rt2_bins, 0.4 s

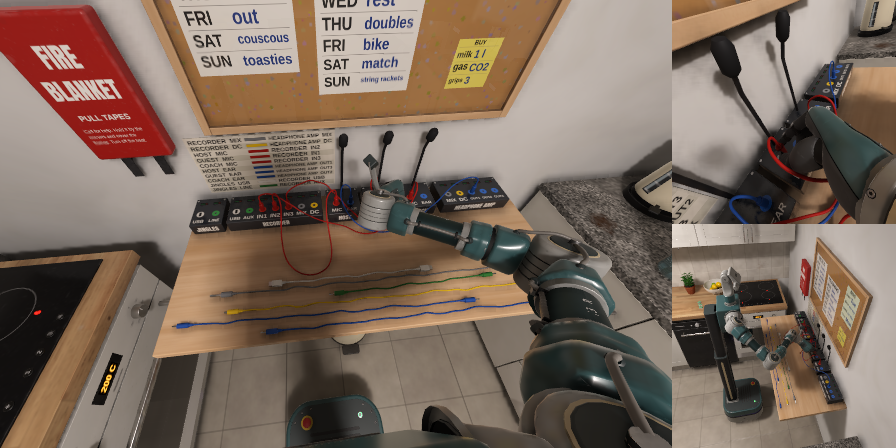R 649 -199 1029, 76 21 -62, 24 -97 -3, 1, tips 14 36 124, 17 59 126, 7 45 63, -11 43 57, -22 42 51. Base. Head -7 52. Camera 129 -13 1536, 61 -7 -79, -12 -99 0

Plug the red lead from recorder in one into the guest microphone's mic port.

0 129 129 122 128 127 128 254 128 128 128 128 128 128 128 128 128 128 129 127 128 128 128 128 128 128 128 128
